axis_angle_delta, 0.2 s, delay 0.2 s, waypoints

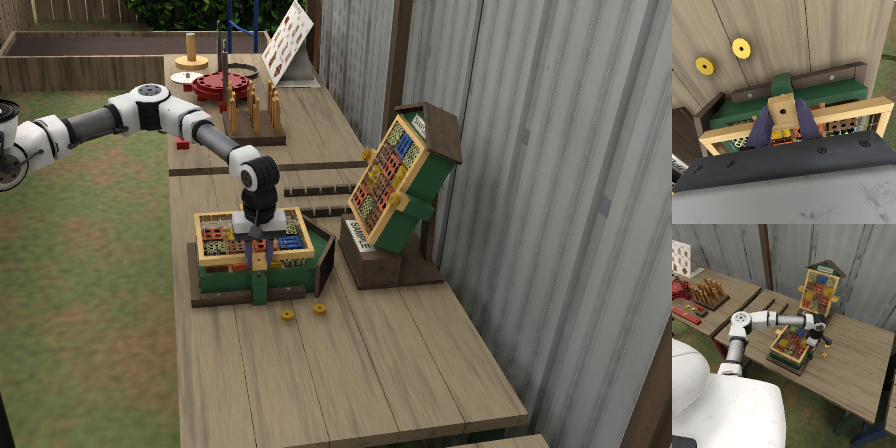R 686 -294 873, 3 6 -100, -92 38 0, 32. Base. Camera 37 -1408 1730, 53 68 -51, 81 -58 6

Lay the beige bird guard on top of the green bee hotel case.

position: 0.0 0.0 0.0; rotation: 0.91 -0.41 0.02 0.2; gripper: 0.1
base: 0.0 0.0 0.0
